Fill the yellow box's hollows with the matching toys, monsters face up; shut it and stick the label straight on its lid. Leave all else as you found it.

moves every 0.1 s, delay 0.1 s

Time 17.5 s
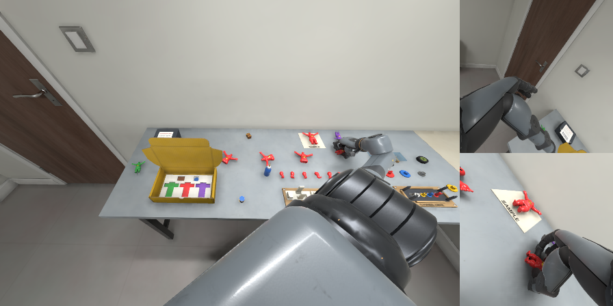C550 R653660386520598507484496599010t517527607i525564609m506544568r487540560e591596299 L370554282544545577589485458096t517513622i529394623m506393625r482393621e402604192 E465550

hold
Rm500500497r500501498
R500496500
R500490500
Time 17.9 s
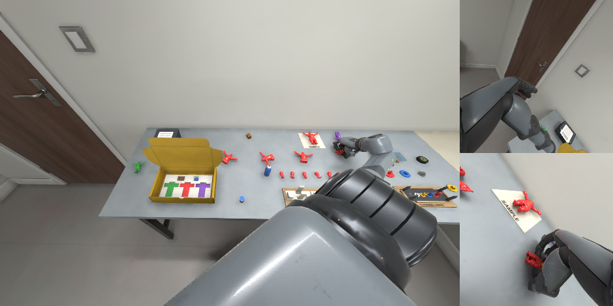C550 R653660386519598507484496599010t517527607i525564609m506544565r487542557e591596299 L370554282544545577589485458096t517513622i529394623m506393625r482393621e402604192 E465550

R501480500
R501472500
R500468500
R500471500
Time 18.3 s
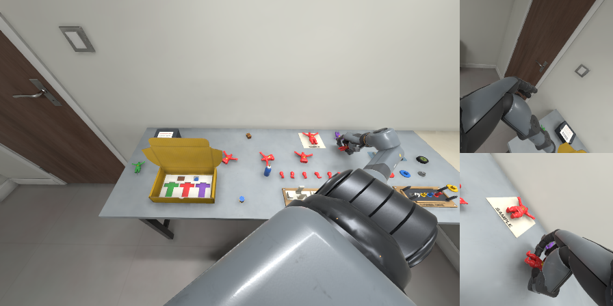C550 R653650386520598508484496599010t517527607i525564609m506544564r487542556e591597296 L370554282544545577589485458096t517513622i529394623m506393625r482393621e402604192 E465550

R500483500
R500494500
hold
hold
R500500500500501500500
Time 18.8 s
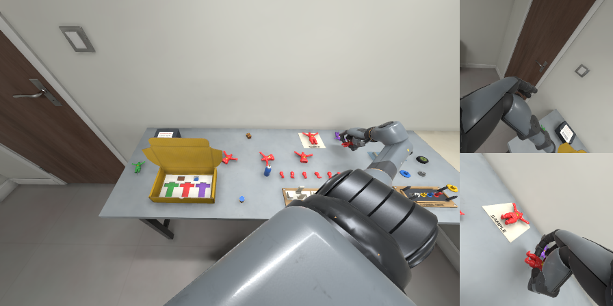C550 R653644386519598508484496599010t517527607i525564609m506544564r487542556e592597295 L370554282544545577589485458096t517513622i529394623m506393625r482393621e402604192 E465550

hold
hold
R491487495500497500500
R479474489500495500500
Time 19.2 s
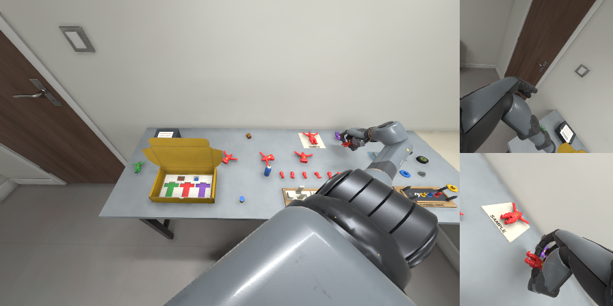C550 R653644386520598507485496599010t517527607i525564609m506544564r487542556e592598295 L370554282544545577589485458096t517513622i529394623m506393625r482393621e402604192 E465550

R468466482500493500500
R458464478500491500500
R451467476500489501500
R447474475499489501500e487518474
